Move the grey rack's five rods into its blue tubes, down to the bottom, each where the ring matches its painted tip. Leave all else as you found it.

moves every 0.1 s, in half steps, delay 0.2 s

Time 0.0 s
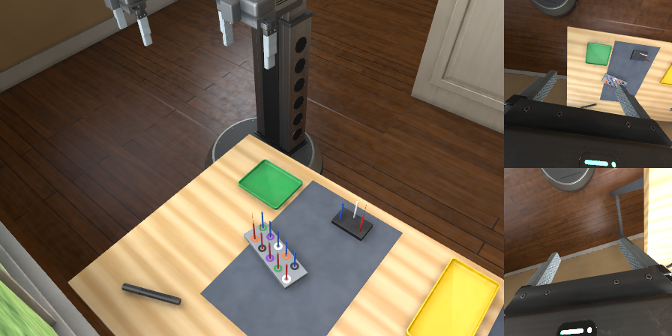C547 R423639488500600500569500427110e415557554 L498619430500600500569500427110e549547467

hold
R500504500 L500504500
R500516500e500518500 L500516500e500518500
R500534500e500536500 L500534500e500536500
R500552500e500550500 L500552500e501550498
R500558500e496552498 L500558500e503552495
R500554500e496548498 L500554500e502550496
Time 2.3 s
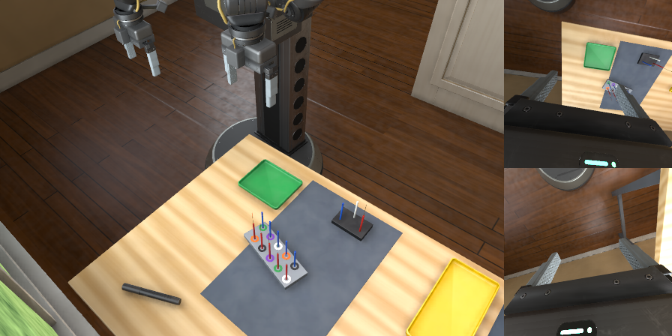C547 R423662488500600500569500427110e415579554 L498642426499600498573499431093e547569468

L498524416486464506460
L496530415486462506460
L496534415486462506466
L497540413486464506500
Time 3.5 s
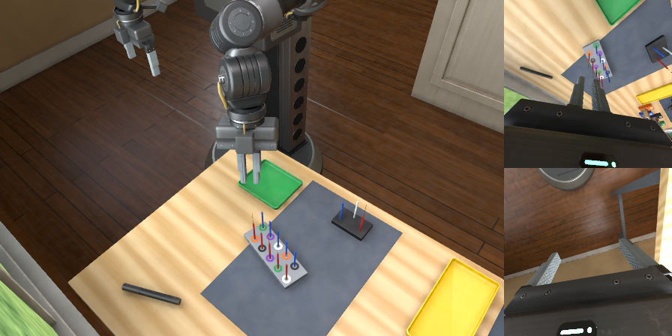C547 R423662488500600500569500427110e415579554 L497664380499596472600499494015e535590448

L499536488496494503500
L499532497
L500524500
L500516500500500500500
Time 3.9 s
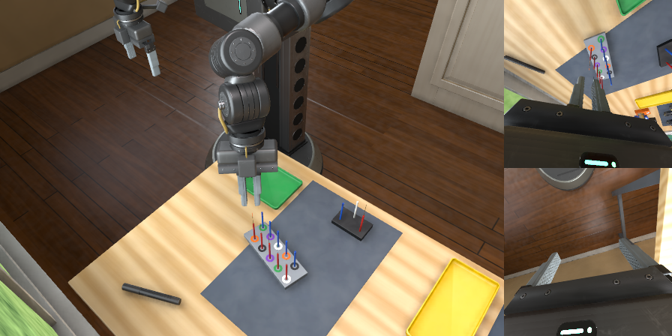C547 R423662488500600500569500427110e415579554 L497672376500595469600500501015e535596444

L500508500
L500504500
L499500502
hold
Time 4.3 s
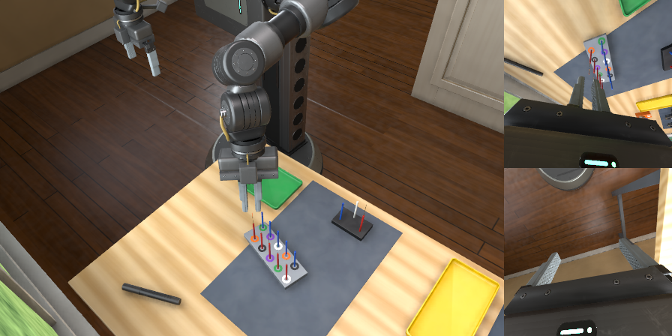C547 R423662488500600500569500427110e415579554 L497675376500595469600500501015e535597444

hold
hold
L500506500
L500514500
L500526500
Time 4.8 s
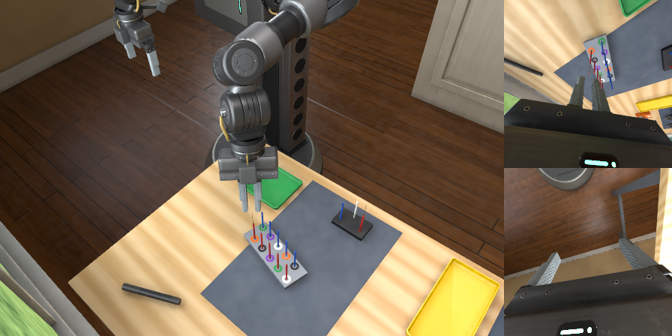C547 R423662488500600500569500427110e415579554 L497675376500595469600500501015e535597444

L500532500
L499534502
L499532502500500500497
L502526501
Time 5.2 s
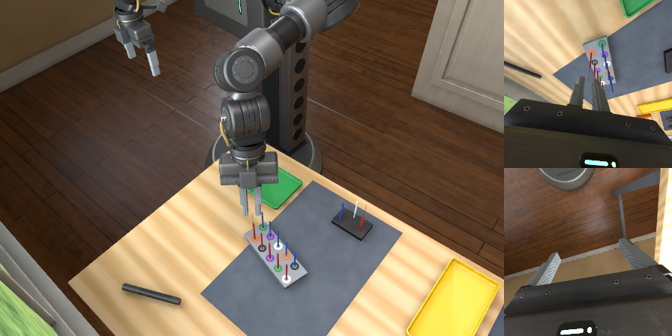C547 R423662488500600500569500427110e415579554 L497680376500595469600500501015e536600443

L502520501
L500512500500500500496
hold
L499500502500500500497
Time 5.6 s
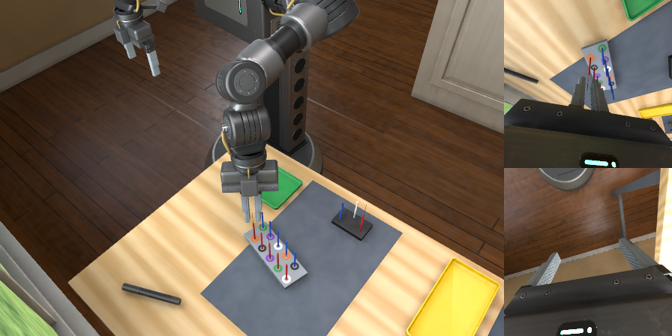C547 R423662488500600500569500427110e415579554 L497685376500595469600500501010e536602442

L499500502
L499500502500500500505
L500500500
hold
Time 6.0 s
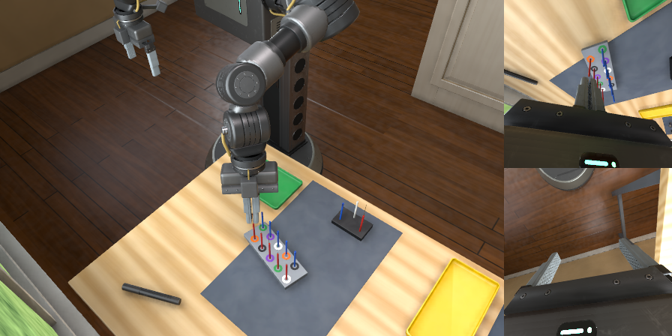C547 R423662488500600500569500427110e415579554 L497686376500595469600500501003e536602442

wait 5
L502498501500500500497
hold
hold
L500500500
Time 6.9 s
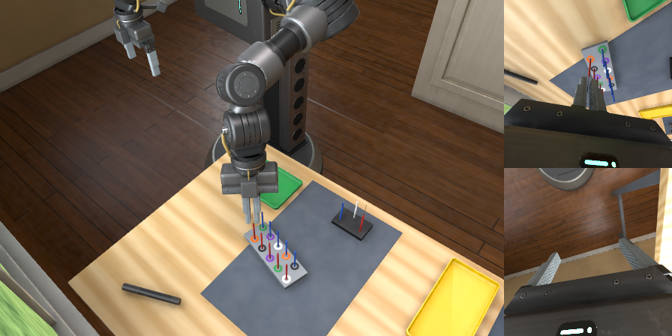C547 R423662488500600500569500427110e415579554 L497686376500595469600500501007e536602442

hold
hold
L500492500
L500482500
L500466500
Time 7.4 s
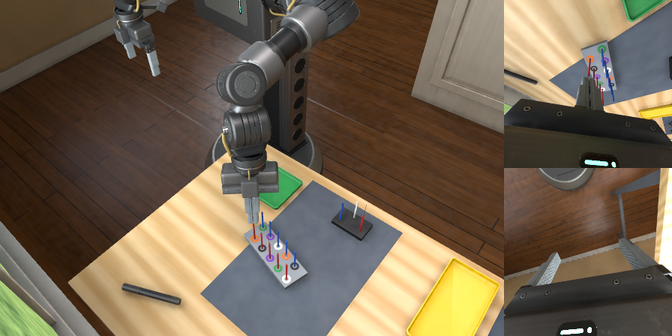C547 R423662488500600500569500427110e415579554 L497685376500595470600500501000e536602442

L500456500
L500446500
L500442500
L499444502
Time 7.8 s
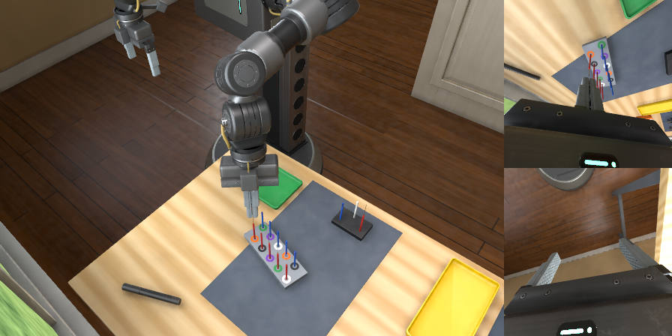C547 R423662488500600500569500427110e415579554 L497678376500595469600500501000e536598443

L502450501
L510460498
L521470495
L539484477
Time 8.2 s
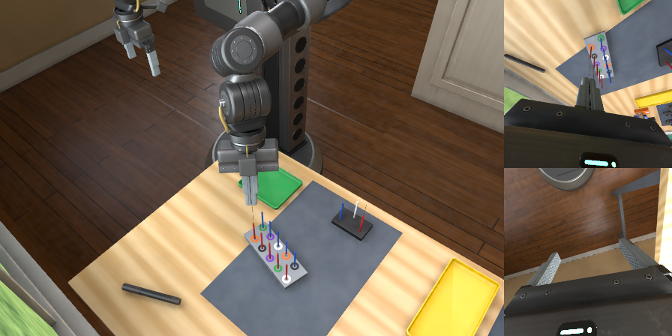C547 R423662488500600500569500427110e415579554 L498668376500595469600500501000e535594446

L555494458
L560502447
L557502448
L547502465
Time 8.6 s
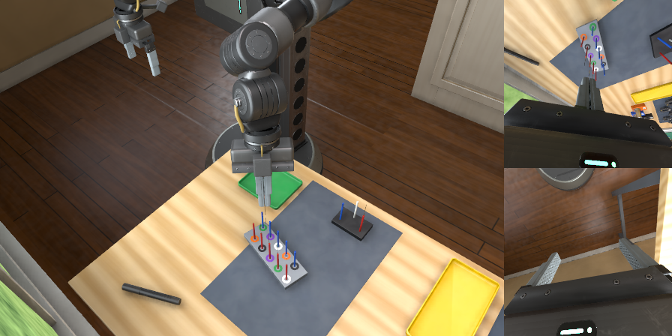C547 R423662488500600500569500427110e415579554 L507666369500595470600500501000e536595445

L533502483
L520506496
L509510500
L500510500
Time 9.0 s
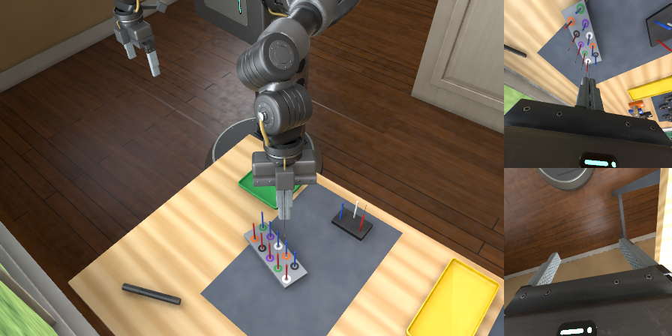C547 R423662488500600500569500427110e415579554 L514667364500595470600500501000e537597444

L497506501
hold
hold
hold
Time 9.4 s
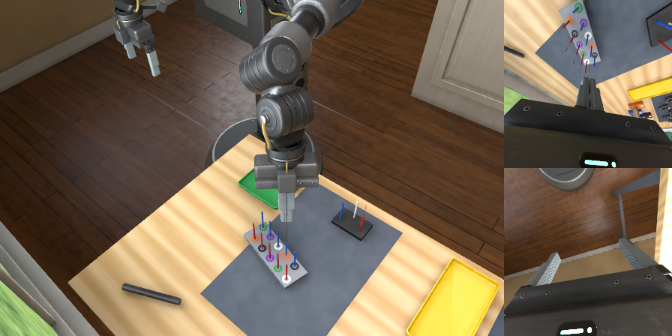C547 R423662488500600500569500427110e415579554 L514668364500595469600500501000e538598444

hold
L502492496504500500500
L502486496509500500500
L500486500513500500500
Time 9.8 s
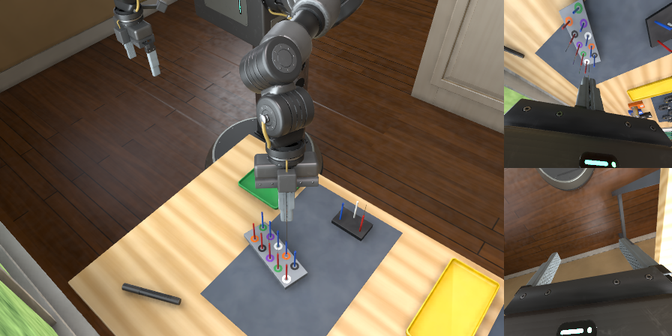C547 R423662488500600500569500427110e415579554 L514668364500595470600500501000e537598444

L496490507513500500500
L497498505512500499500
L499502502
hold
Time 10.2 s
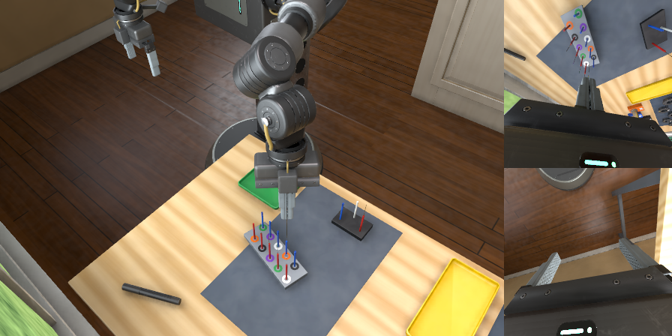C547 R423662488500600500569500427110e415579554 L514666365500598478600500501000e528599443

L500502500
hold
hold
hold
L502502501502500501500
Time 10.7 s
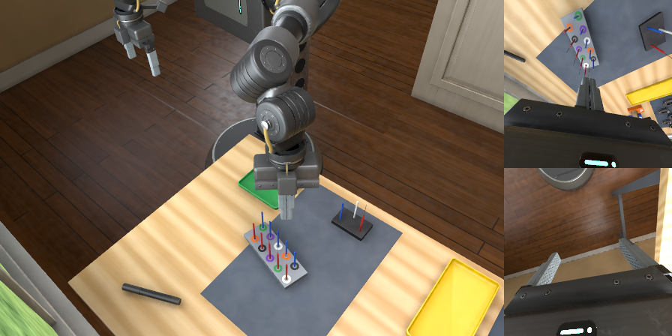C547 R423662488500600500569500427110e415579554 L514666365501598479600500501000e527600443

L502506501
L501510503
L499512502
L499512502
L499512502
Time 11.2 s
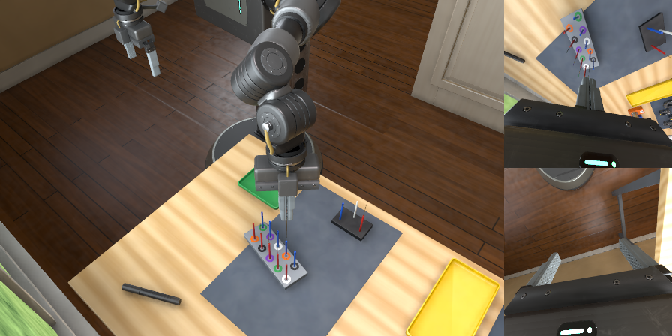C547 R423662488500600500569500427110e415579554 L514668365500598480600500501000e527601442

L499510502
hold
L500502500
L500502500
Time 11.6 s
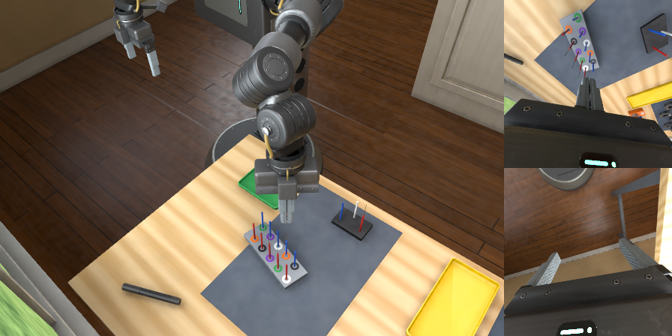C547 R423662488500600500569500427110e415579554 L514670365500598480600500501000e528602442

hold
L500502500
L501502498
L501502498
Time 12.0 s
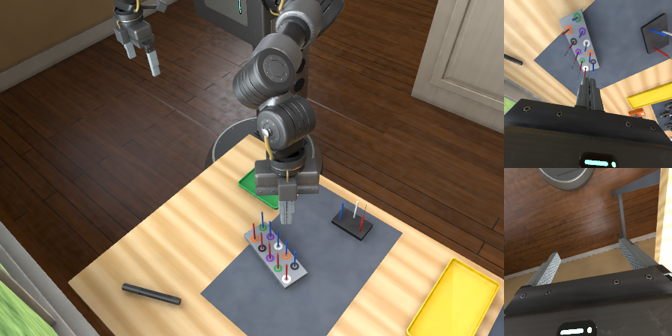C547 R423662488500600500569500427110e415579554 L514671365500598480600500501000e528602442

L500502500
L500502500
L500504500
L499508502
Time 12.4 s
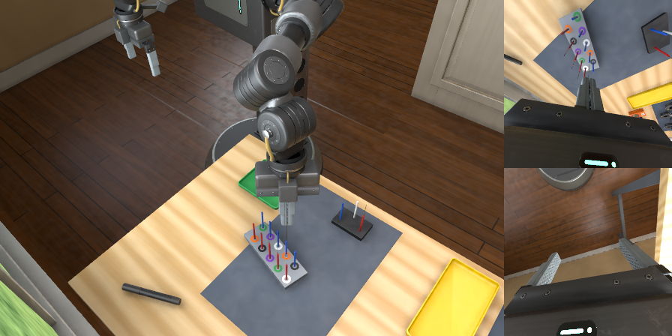C547 R423662488500600500569500427110e415579554 L514671365500598480600500501000e528602442

L499510502
L499512502
L500508500
hold
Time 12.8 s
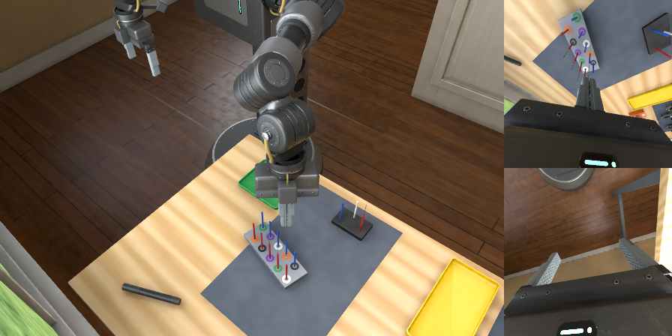C547 R423662488500600500569500427110e415579554 L514673365500598480600500501000e529603441

hold
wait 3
L499502502
hold
L502506501
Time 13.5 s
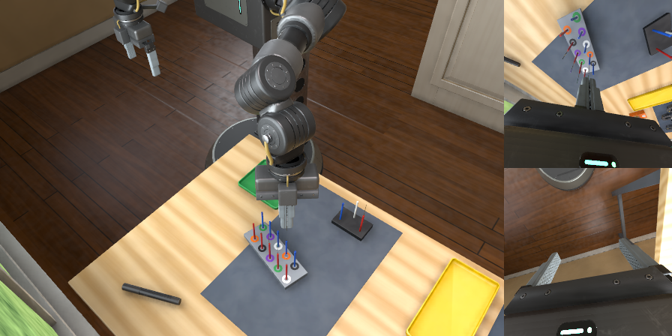C547 R423662488500600500569500427110e415579554 L514674365500598480600500501000e529603441

L500510500
L500514500
L499512502
L502512501
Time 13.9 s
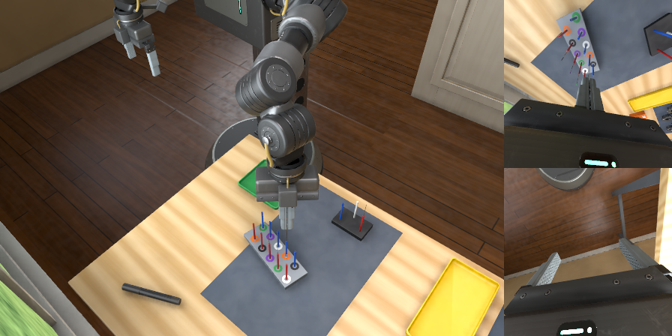C547 R423662488500600500569500427110e415579554 L514676365500598480600500501000e530604441

L500510500
L500512500
L499512502
L499512502
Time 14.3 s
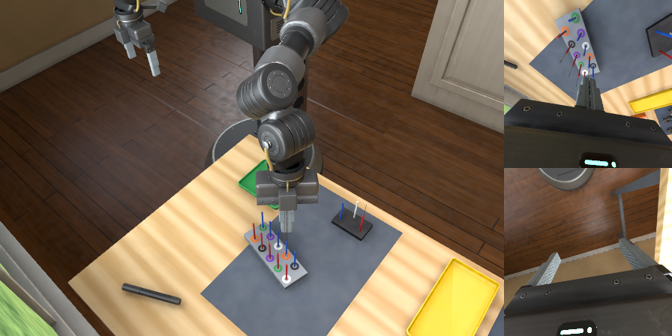C547 R423662488500600500569500427110e415579554 L514678365500598480600500501000e531605440

L500512500
L500512500
L500512500
L499512502
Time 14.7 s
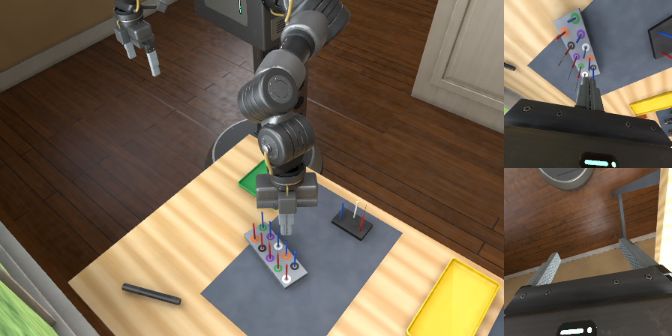C547 R423662488500600500569500427110e415579554 L514680365500598480600500501000e531606440

L502512501
L502512501
L500512500
L499512502
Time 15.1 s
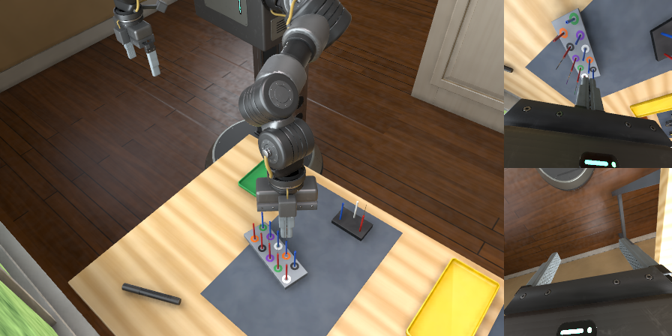C547 R423662488500600500569500427110e415579554 L514683365500598480600500501000e532607440

L499512502
L500512500
L500512500
L500512500
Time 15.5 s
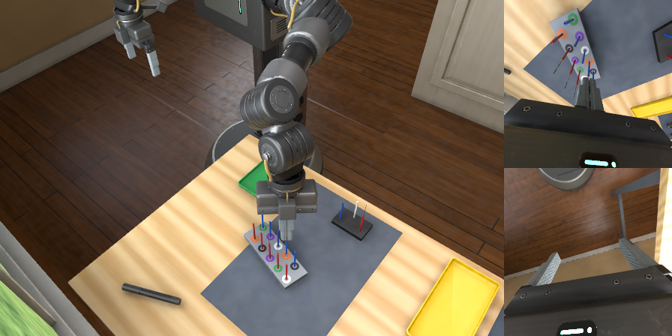C547 R423662488500600500569500427110e415579554 L514685365500598480600500501000e533608439

L500500500
hold
hold
hold
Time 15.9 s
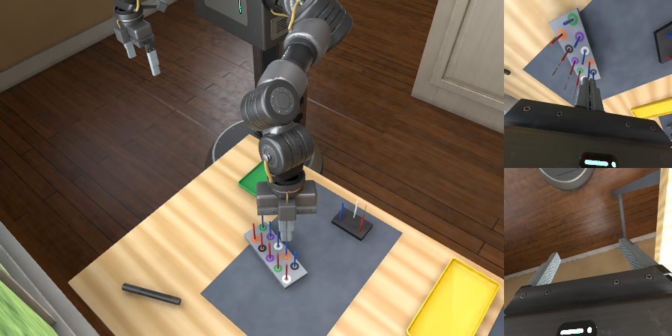C547 R423662488500600500569500427110e415579554 L514686365500598480600500501000e533608439

hold
hold
L500500500500500500515
hold
hold
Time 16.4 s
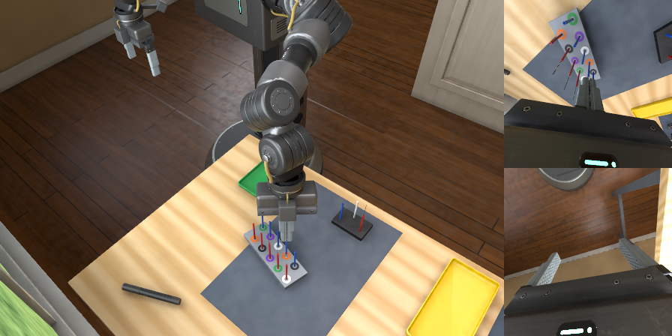C547 R423662488500600500569500427110e415579554 L514686365500598480600500501000e533609439

hold
hold
L499498502
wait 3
L500486500
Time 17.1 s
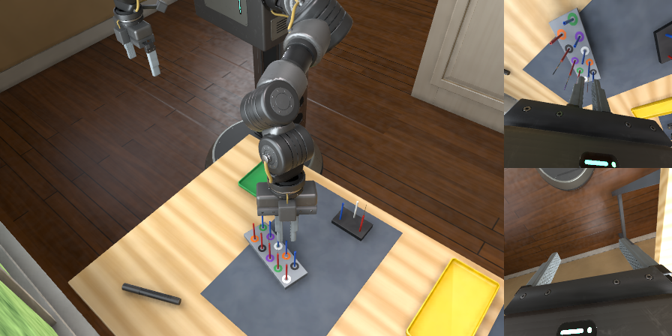C547 R423662488500600500569500427110e415579554 L514686365500598480600500501015e533608439

L500470500
L496454498498500499500
L495448493496500500500
L485456477489500499500
L476474463485500499500
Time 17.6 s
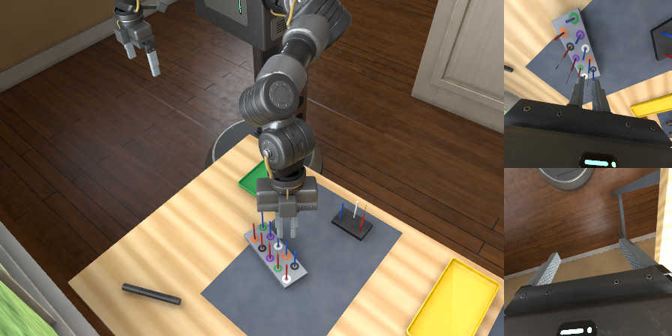C547 R423662488500600500569500427110e415579554 L514680364500598479600500501015e531605440

L474494462485500499500
L480510472488500501500
L492526485
L500538496497500501497
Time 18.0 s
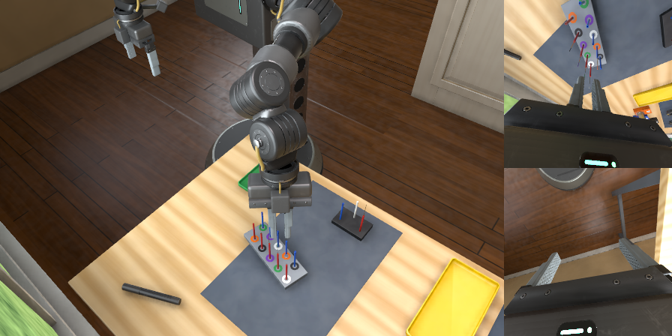C547 R423662488500600500569500427110e415579554 L510675358501596471600500501015e527606440

L502542501
L500536500500500500496
L498524499
L500514500500500500497
